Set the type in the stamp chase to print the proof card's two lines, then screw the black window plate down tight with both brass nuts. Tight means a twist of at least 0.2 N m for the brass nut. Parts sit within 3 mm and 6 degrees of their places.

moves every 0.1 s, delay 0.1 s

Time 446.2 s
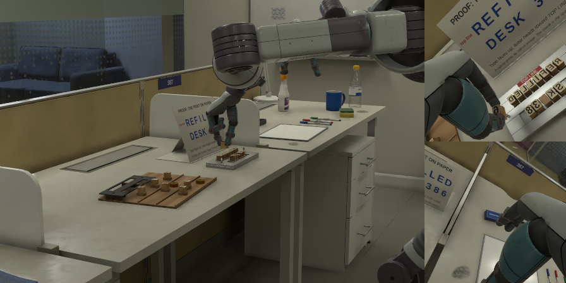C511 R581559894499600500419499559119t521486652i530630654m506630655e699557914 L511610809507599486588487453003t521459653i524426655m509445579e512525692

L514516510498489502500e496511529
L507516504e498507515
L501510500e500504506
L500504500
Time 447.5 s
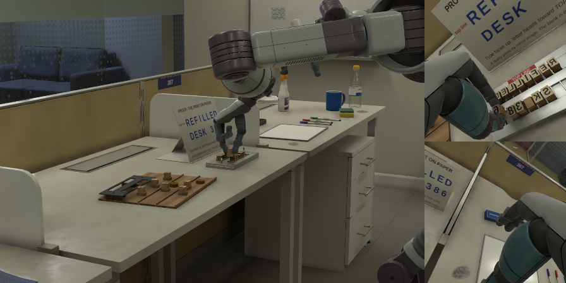C511 R581559894499600500419499559119t521486652i530630654m506630655e700557914 L514618811503599486592492462003t522459653i524426655m509444579e512530699

L500506499
L500506499
L500506499
L500506500
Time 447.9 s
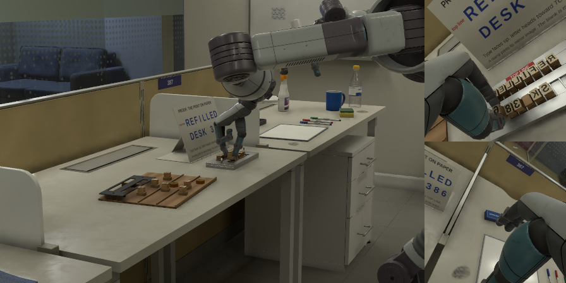C511 R581559894499600500419499559119t521486652i530630654m506630655e700557914 L514620810503599486592492462003t522459653i524426655m509444579e512531699

L500505501
L499503502
L499501502501500500500
L500501500505500502500
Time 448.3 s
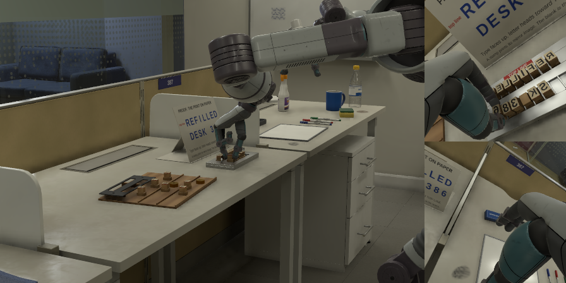C511 R581559894499600500419499559119t521486652i530630654m506630655e699557914 L514622811503599486592492462003t522459653i524426655m509444579e512532699

L501502497509500503500
L501503496509499502500
L500502496507499501500
L500502498505500500500
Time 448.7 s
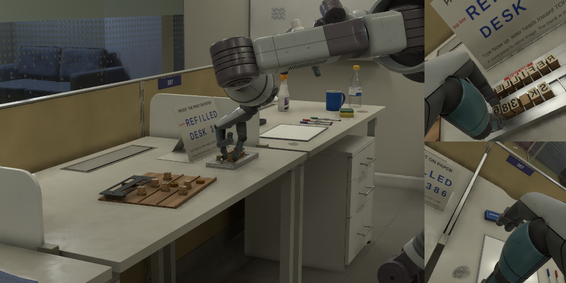C511 R581559894499600500419499559119t521486652i530630654m506630655e700557914 L514622810500600496593498462004t522459653i524426655m509444579e513534693

L500502499
hold
hold
hold
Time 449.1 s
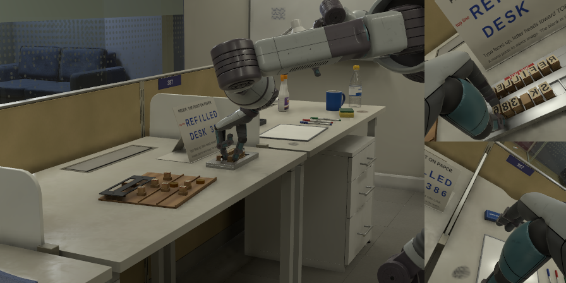C511 R581559894499600500419499559119t521486652i530630654m506630655e700557914 L514623810500600499593499462004t522459653i524426655m509444579e514535691

Lt501492498i501508497
Lt500499500i500501500
Lt500501500i500499500
hold
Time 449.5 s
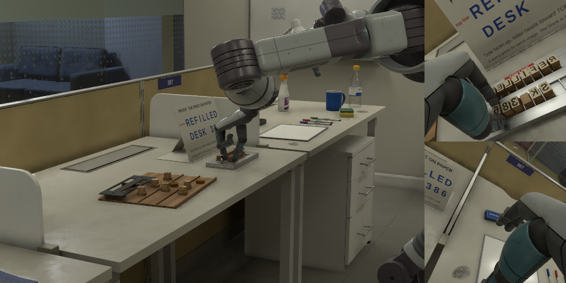C511 R581559894499600500419499559119t521486652i530630654m506630655e700557914 L514623810500600499593499462005t521460653i524425655m509444579e514535691

Lt500501500i500499500
hold
Lt500504500i499496500
hold
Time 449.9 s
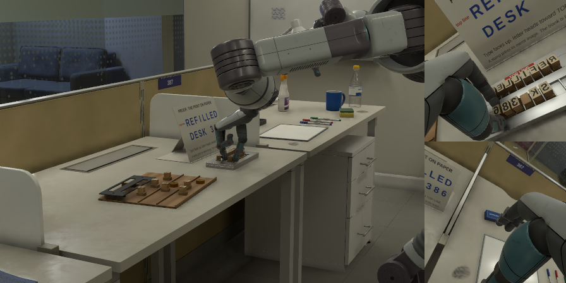C511 R581559894499600500419499559119t521486652i530630654m506630655e699557914 L514623810500600499593499462007t521461653i524424655m509444579e514535691

Lm500500501
Lt501500500i500498500
L500500500i500498500
Lt500499500
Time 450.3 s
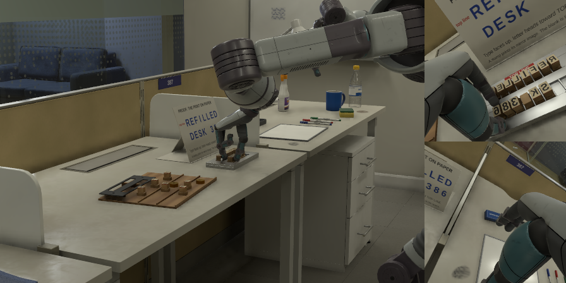C511 R581559894499600500419499559119t521486652i530630654m506630655e700557914 L514623810500600499593499462011t521464653i523422655m509444579e514535691

L501500500e499497502
Li500498500
hold
hold
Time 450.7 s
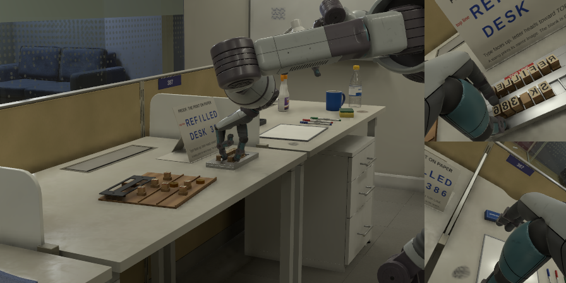C511 R581559894499600500419499559119t521486652i530630654m506630655e699557914 L515623810500600499593500462011t521464653i523420655m509444579e514534692

hold
Li499499500
L500498500
L500493500
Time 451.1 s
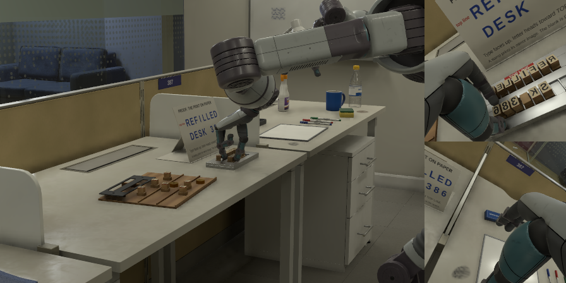C511 R581559894499600500419499559119t521486652i530630654m506630655e699557914 L515623810500600499593499462011t521464653i523420654m509444579e514534692

L499486498m500500502
L498479496500499499500m500501506
L495476488500496500500m500502509
L490480476500489500500m500500506e503488482
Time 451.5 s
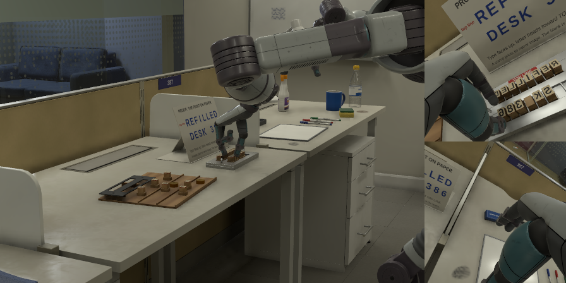C511 R581559894499600500419499559119t521486652i530630654m506630655e699557914 L514616809501600499593499463011t521464653i523419655m509445583e514531688

L483487462500480500500m500498504e505491477
L479494451500471500500t500501500m500500503e506494475
L476498444499466500500m500500503
L475500442499464500500
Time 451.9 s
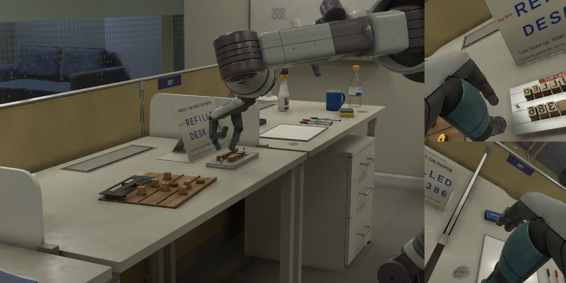C511 R581559894499600500419499559119t521486652i530630654m506630655e699557914 L507612792501600500600499493012t521464653i523419655m509445590e517529678

L475501442499463500500m500500502e508500478
L475501442499462500500e508499480
L474500442499462500500e508497481
L474501442499463500500m500501501
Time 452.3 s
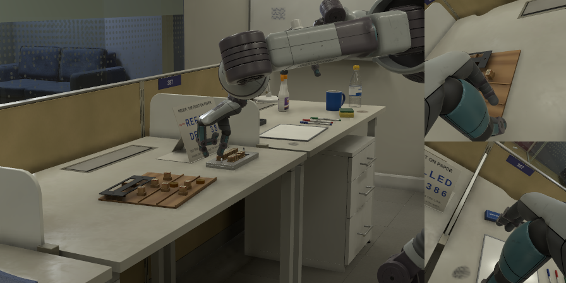C511 R581559894499600500419499559119t521486652i530630654m506630655e699557914 L497611769501600501590499543012t521465653i523419655m509445592e521528668

L475502443499464500500
L476504445498465500500
L478506451498469500500e507499486
L482511460499478500500e506499489
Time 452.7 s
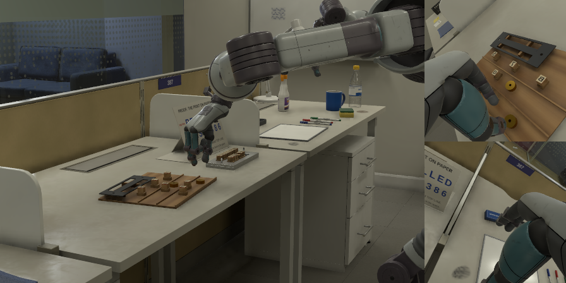C511 R581559894499600500419499559119t521486652i530630654m506630655e700557914 L487612747500600501559499581012t521465653i523419655m509446593e524528660

L487513470499486500500
L493513483
L497509493
hold
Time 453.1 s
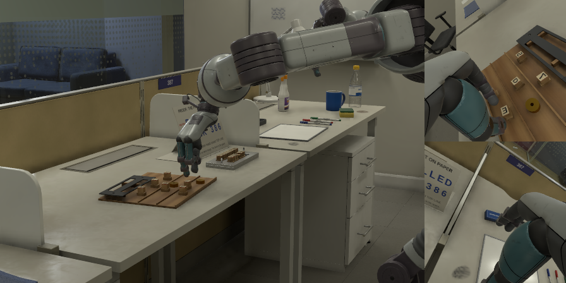C511 R581559894499600500419499559119t521486652i530630654m506630655e699557914 L483617736501600500544500590012t521465653i523419655m509446593e526529657

L500502500
hold
hold
L498504499
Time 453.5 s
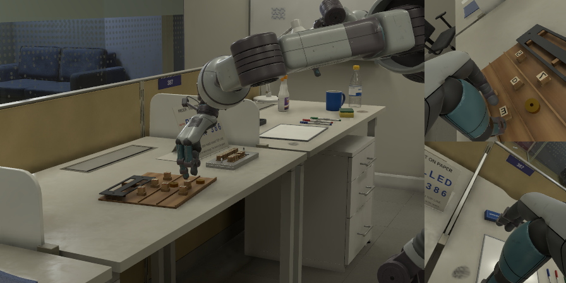C511 R581559894499600500419499559119t521486652i530630654m506630655e699557914 L483618736500600500544500590012t521465653i523419655m509446593e526529657

L496508498
L496512498
L498513499
L500512500
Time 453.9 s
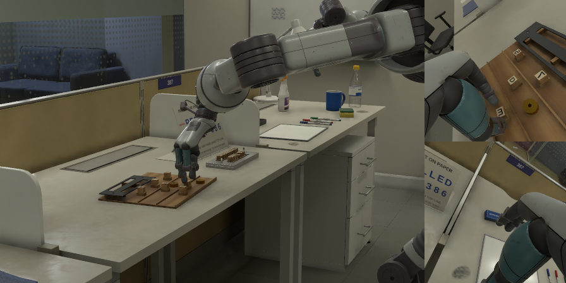C511 R581559894499600500419499559119t521486652i530630654m506630655e699557914 L481622735501600500544500590012t521465653i523419655m509446593e526531658

L500508500
L500504500
hold
L500501500
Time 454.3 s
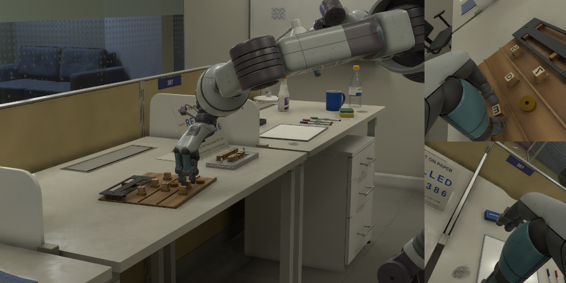C511 R581559894499600500419499559119t521486652i530630654m506630655e699557914 L481624735500600500544500590012t521465653i523419655m509446593e526531658

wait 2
Lt500497500i500502500
Lt500496500i500504500
Lt500496500
Lt500496500i501504500
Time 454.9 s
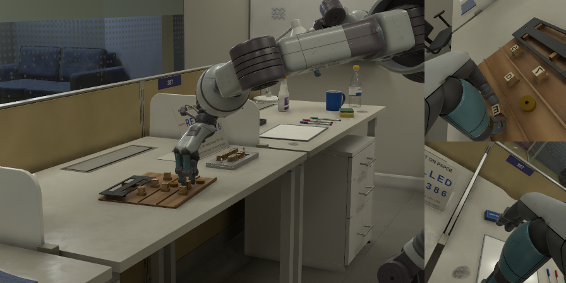C511 R581559894499600500419499559119t521486652i530630654m506630655e699557914 L481624735500600500544500590008t521462653i523422655m509446593e526531658

Lt500496500i501504500
Lt500496500i501504500
Lt500498499i500503499
Lt501493498i501507498m500500497
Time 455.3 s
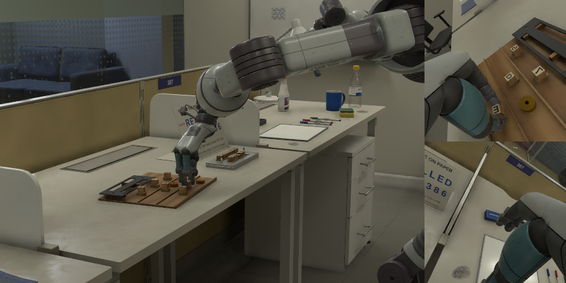C511 R581559894499600500419499559119t521486652i530630654m506630655e699557914 L481624735500600500544500590004t522459654i524424655m509446593e526531658

L500500500t501488496i502512496m500501496
Lt501487496i502512496
Lt501487496i502513496m500500496
Lm500500496
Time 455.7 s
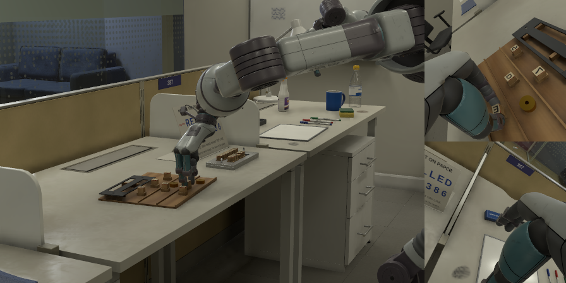C511 R581559894499600500419499559119t521486652i530630654m506630655e699557914 L481624735500600500544500590002t521458653i524425655m509447589e526531658

Lm500500496
Lm500500496
hold
L500499500m500500496
